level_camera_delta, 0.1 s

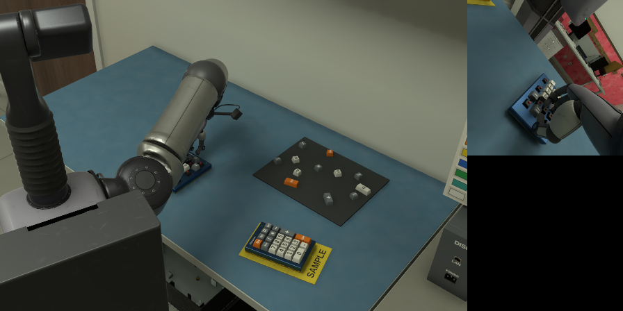R -100 953 1186, 0 100 0, -66 0 -75, 9, tips 14 24 90, 14 54 92, 5 36 58, -8 35 51. Base. Camera 1787, 1 62 78, 100 -1 0

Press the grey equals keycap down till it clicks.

R499499501500500500501t500501500i500501500m500500504r500499503 B500500500
